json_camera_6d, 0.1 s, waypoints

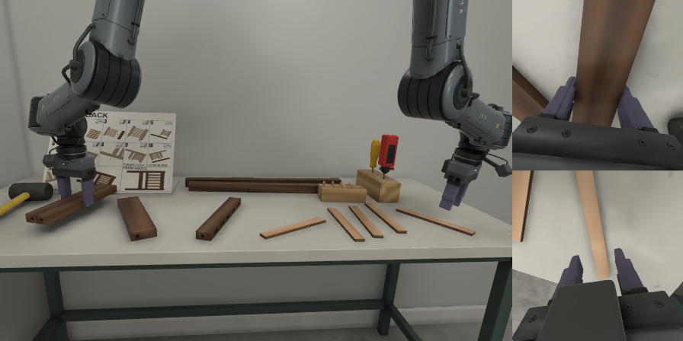R 543 90 843, -12 93 35, 79 -12 60, 50. L -494 82 836, -4 97 25, -98 -9 18, 60. Base. Camera 349, 4 -97 -25
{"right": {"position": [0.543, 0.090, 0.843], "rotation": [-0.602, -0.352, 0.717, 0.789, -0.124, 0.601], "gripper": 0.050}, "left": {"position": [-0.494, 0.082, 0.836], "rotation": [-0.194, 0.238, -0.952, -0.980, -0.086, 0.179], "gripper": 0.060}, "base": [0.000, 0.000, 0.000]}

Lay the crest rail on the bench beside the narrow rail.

{"right": {"position": [0.544, 0.090, 0.843], "rotation": [-0.593, -0.353, 0.723, 0.795, -0.119, 0.594], "gripper": 0.050}, "left": {"position": [-0.451, 0.067, 0.839], "rotation": [-0.195, 0.237, -0.952, -0.980, -0.084, 0.180], "gripper": 0.050}, "base": [0.000, 0.000, 0.000]}
